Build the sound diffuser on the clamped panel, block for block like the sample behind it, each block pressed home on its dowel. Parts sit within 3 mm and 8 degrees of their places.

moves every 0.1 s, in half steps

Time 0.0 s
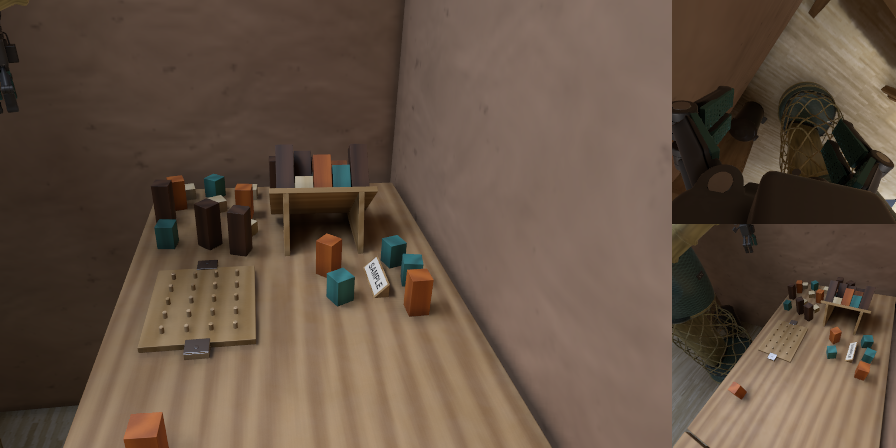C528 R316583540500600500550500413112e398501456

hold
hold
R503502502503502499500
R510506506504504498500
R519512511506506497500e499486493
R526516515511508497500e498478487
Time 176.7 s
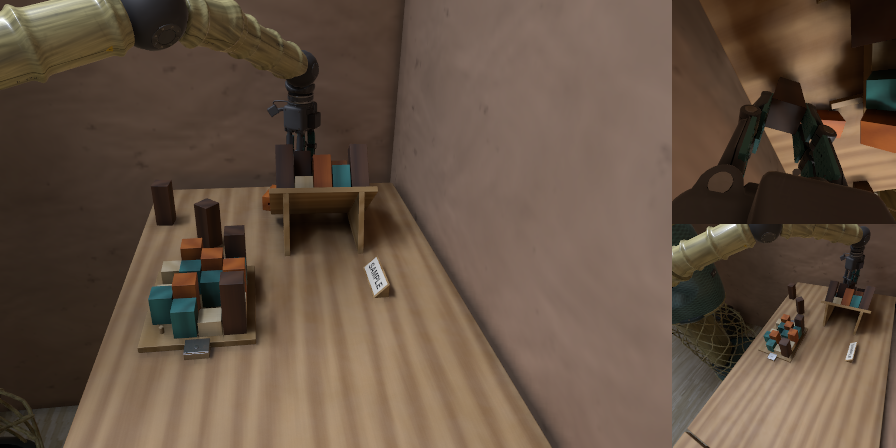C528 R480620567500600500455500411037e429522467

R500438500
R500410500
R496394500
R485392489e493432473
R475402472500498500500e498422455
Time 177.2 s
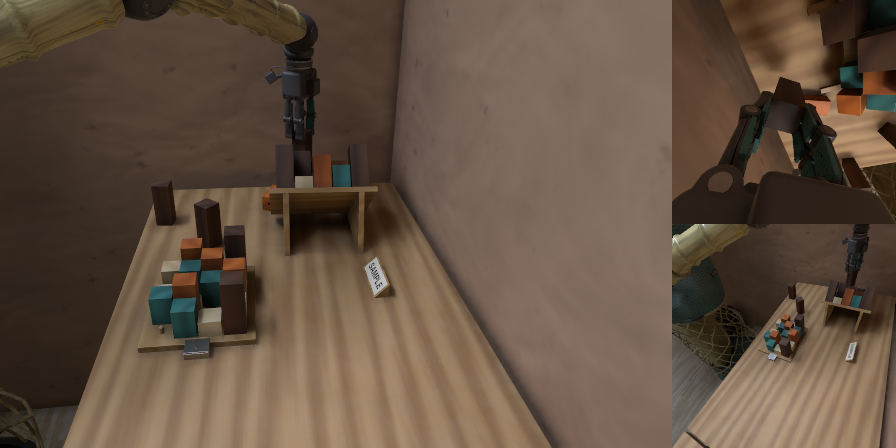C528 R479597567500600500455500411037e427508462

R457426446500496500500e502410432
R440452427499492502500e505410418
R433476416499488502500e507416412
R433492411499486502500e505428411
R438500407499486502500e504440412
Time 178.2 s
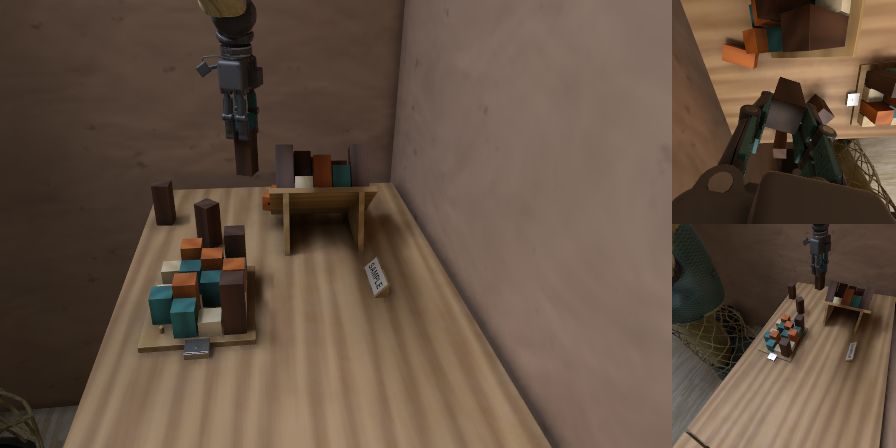C528 R451586523501600501475501403037e428472416

R467502392497482501500
R471502389499482502500
R475502387499484502500e498486398
R480502385497484501500e498494395
R486502386497484501500e497500392
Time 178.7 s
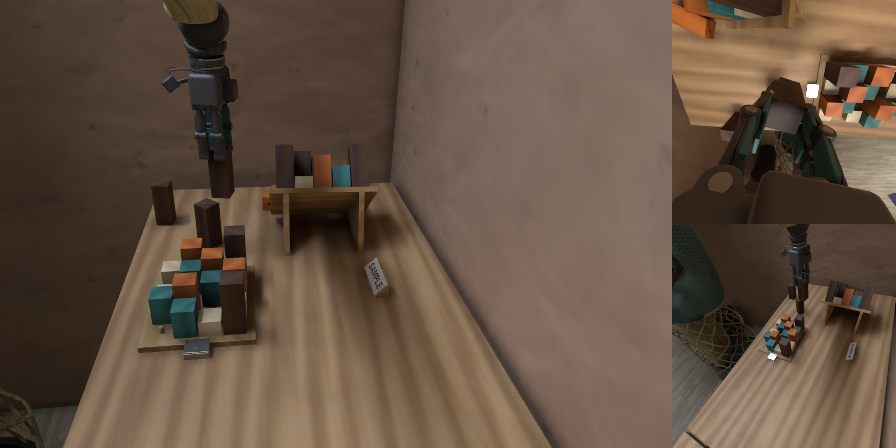C528 R443587494501600501490501400037e427467388

R491504387497484501500e494504389
R498502386499484502500e493510388
R504502385497484501500e488516383
R508502385498486499500e485522381
R511504387498486499500e480530381
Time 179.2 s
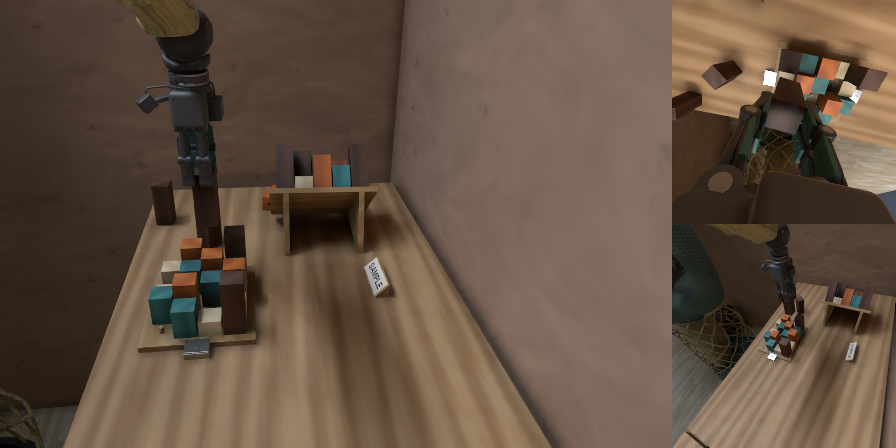C528 R442587460500600501507501400037e424470356

R517504390497486501500e479536382
R519506394497488501500e477540390
R517508413e479536412
R514510439e485526441
R508508470498498499500
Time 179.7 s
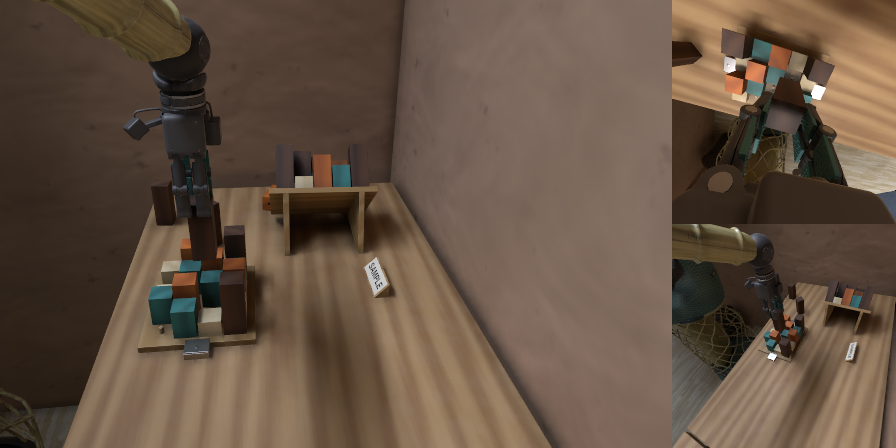C528 R447589436500600501515501401037e419480330

hold
hold
hold
hold
hold
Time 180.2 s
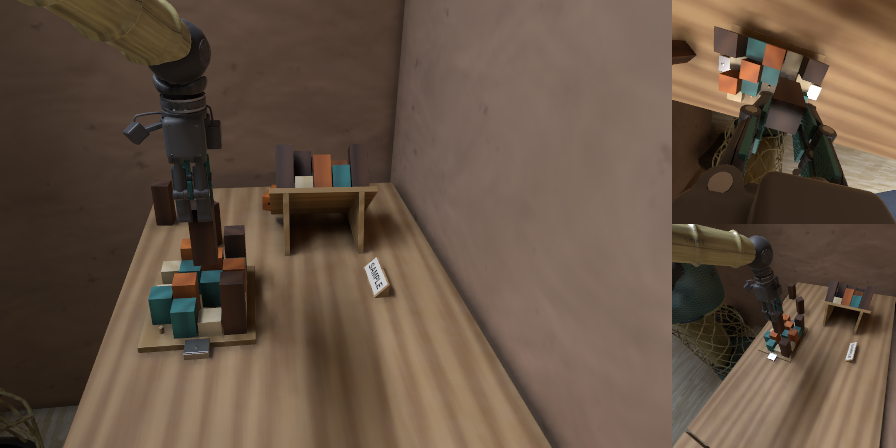C528 R447589435500600500515500401037e419480329

hold
R498498499
hold
R500500500
hold
hold
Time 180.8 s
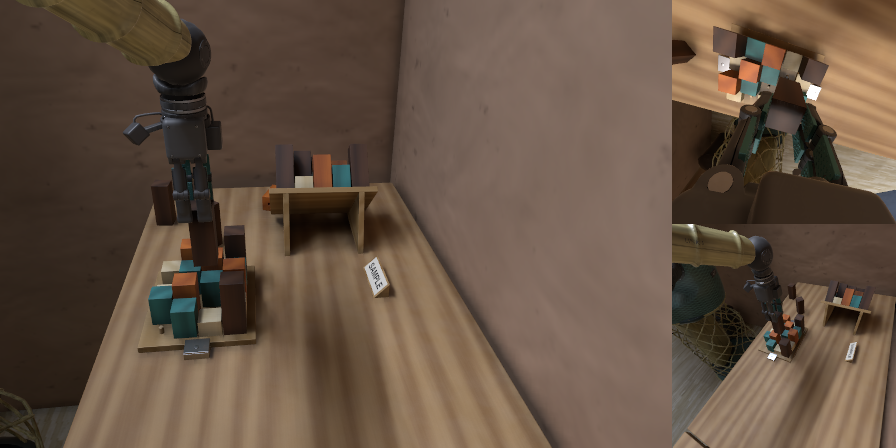C528 R447589434500600500515500401037e419481329

R500506500500502500500
R501516498
R502534501
R501548503e519512515
R499554502e522516517
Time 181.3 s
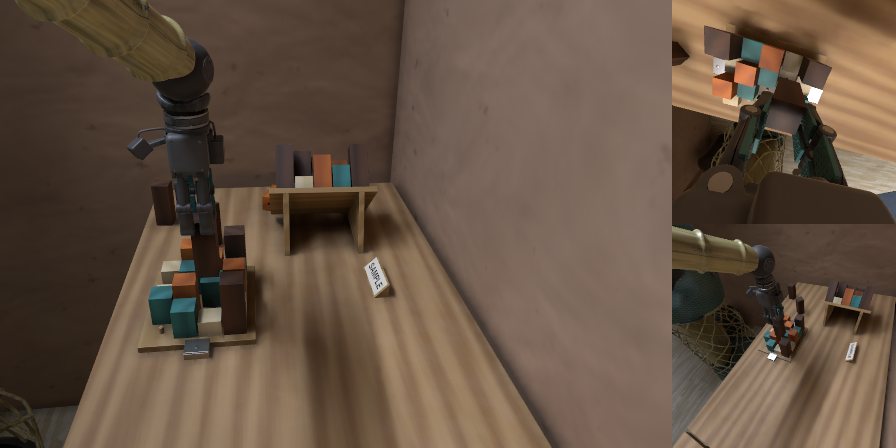C528 R448596434500600500515500401037e421482331

R498554499e521518519
R498554499e521516519
R499554502e521516519
R499546502e519514520
R500538500e514512515
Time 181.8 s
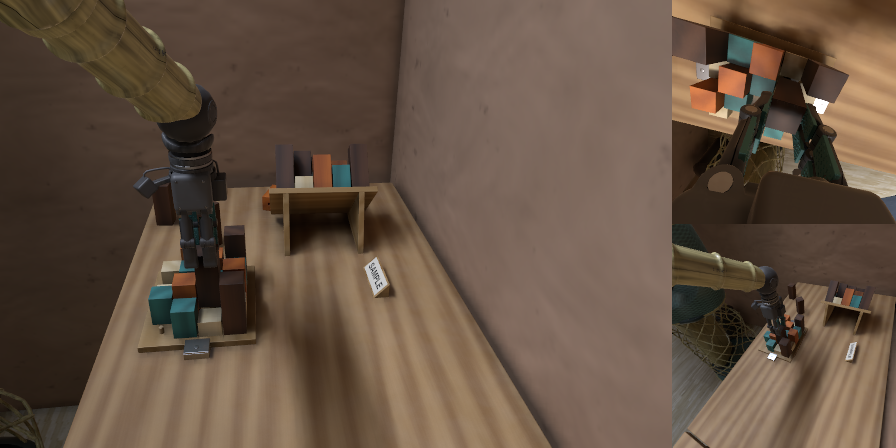C528 R447611434500600500515500401037e427486337

R500528500e512510511
R498522499e509510508
R497520501e508508507
R500528500e510512510
R502536501e515516511
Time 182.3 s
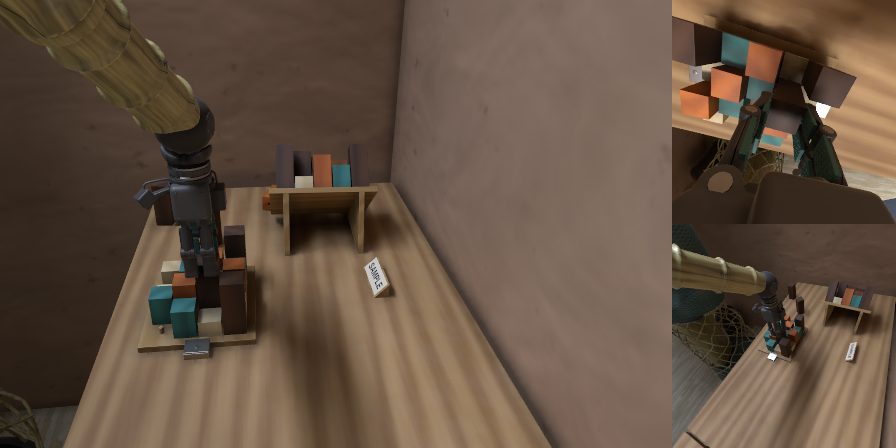C528 R447614434502600500515500401037e429487339

R503542499e516520509
R501542498501500503500e515518511
Re512516507
R500514500
R500500500
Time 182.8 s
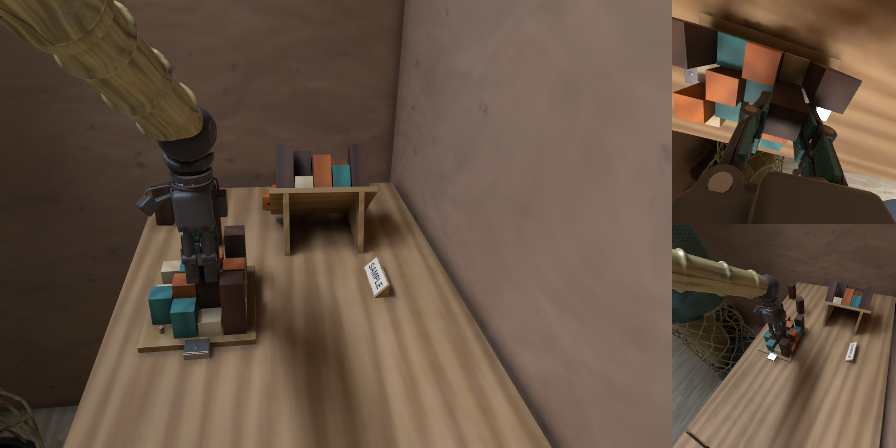C528 R448617434501600500515500401037e430488340

R500496500
hold
R497496501
hold
hold
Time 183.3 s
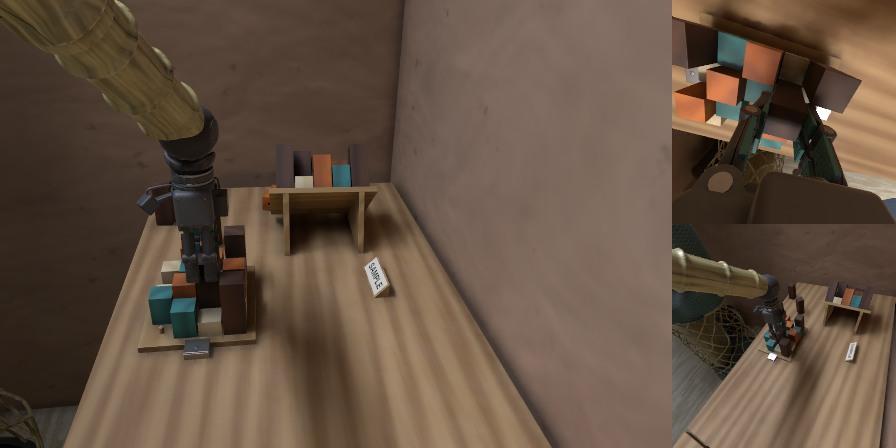C528 R447617434500600500515500401037e430487339

R500498500
R497496501
R497504501
R499514502e507510504
R500512500
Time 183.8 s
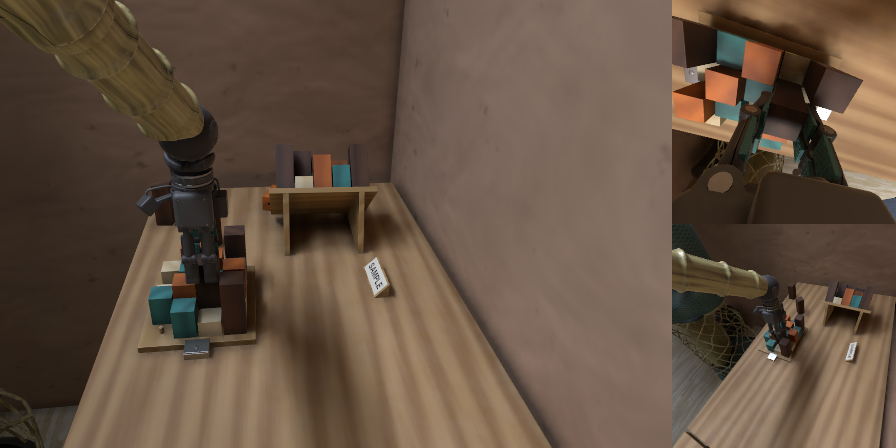C528 R447617434500600500515500401037e430488340

R500512500
hold
hold
R500484500
R500454500e481486480
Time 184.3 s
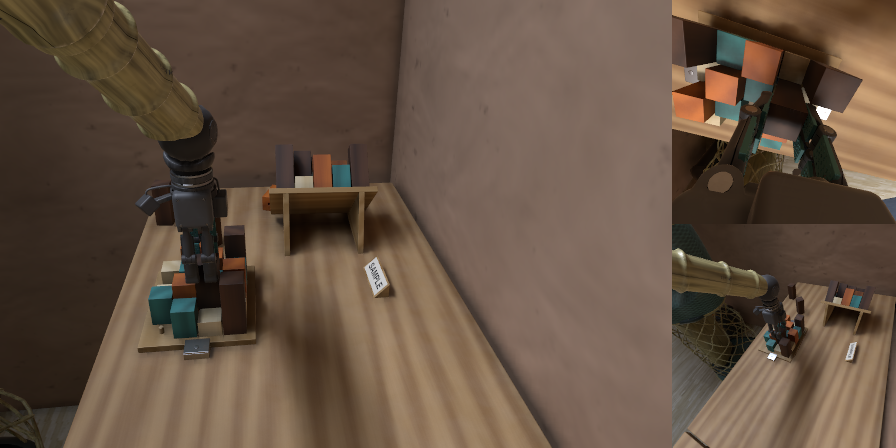C528 R447616434500600500515500401037e429488339

R499424502e471480470
R497410501e466476467
R499406497e463476468
R504410493e464480466
R513426473e465496452
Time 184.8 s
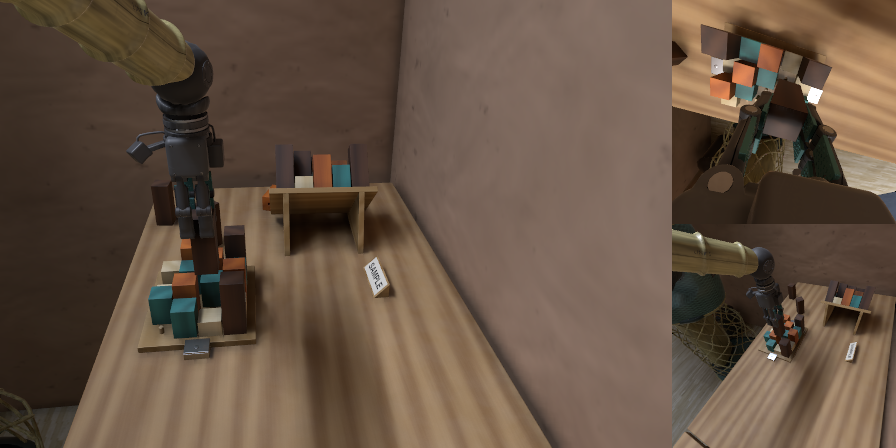C528 R448594434500600501515501401037e420482329

R522446450e466514439
R531476430e469532429
R537504420e474546428
R537524420e479552433
R535536423e483554442
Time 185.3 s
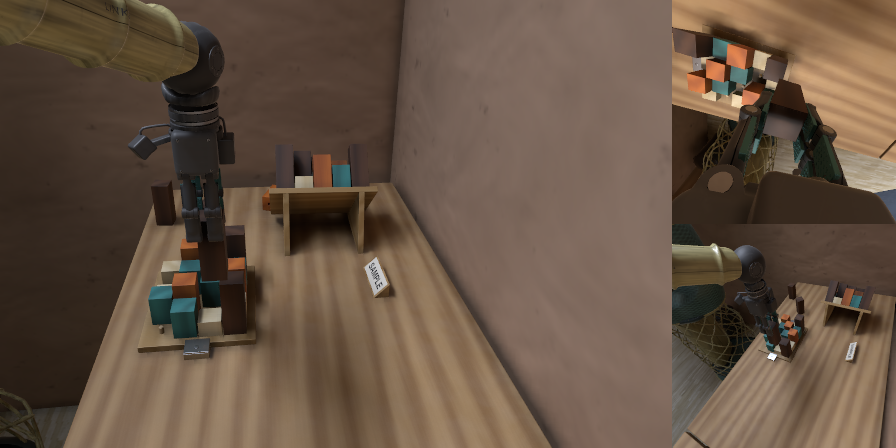C528 R456589416500600501515501401037e412492310

R531548430e487554451
R528558435e491552460
R522572450e500546475
R514582467e510540487
R507590483e520534502
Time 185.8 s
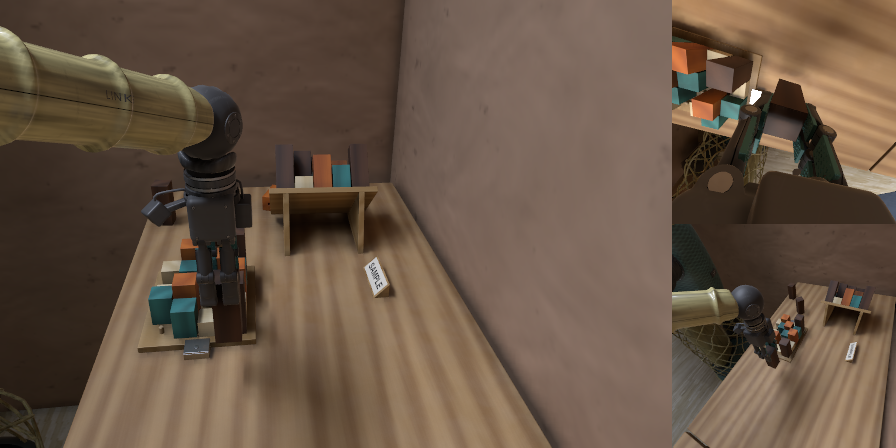C528 R462603402499600501515501401037e411506301

R501590494e526530510
R498574499e524524514
R497554501e517518510
R497528501500500500500e510514506
R499508502
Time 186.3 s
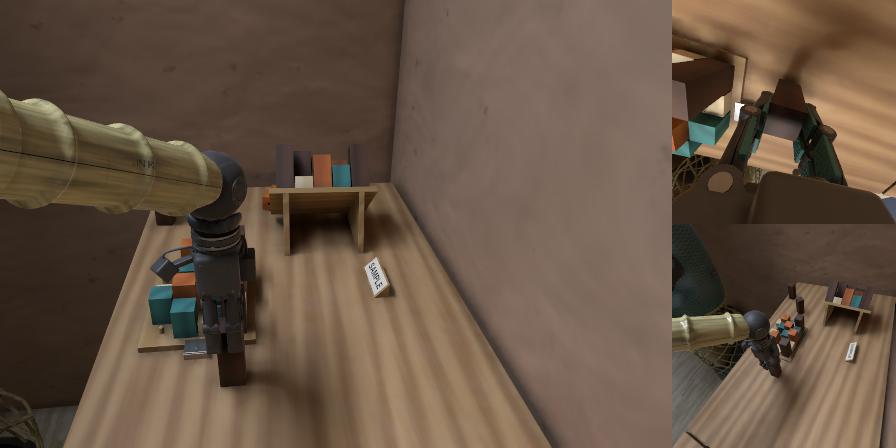C528 R463623400499600500515500401037e416511303

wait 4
R499498502
hold
hold
hold
R499498502500500500525
hold
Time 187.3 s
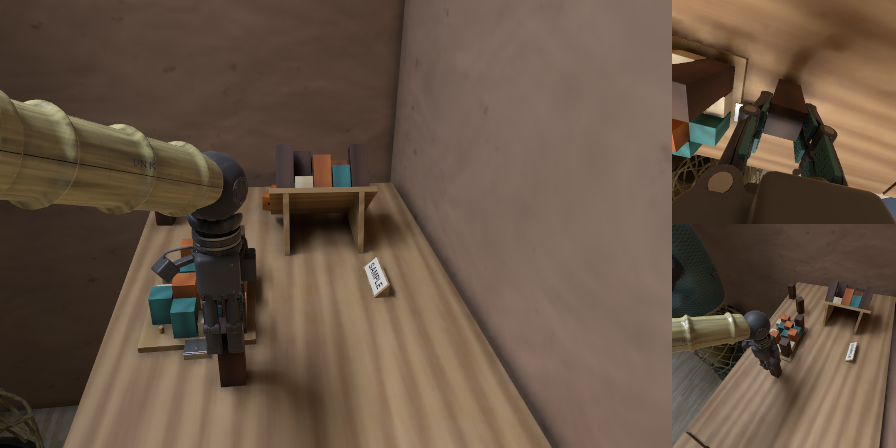C528 R463623400499600500515500401045e417511303

hold
hold
R498494499
R498482499
R499470502
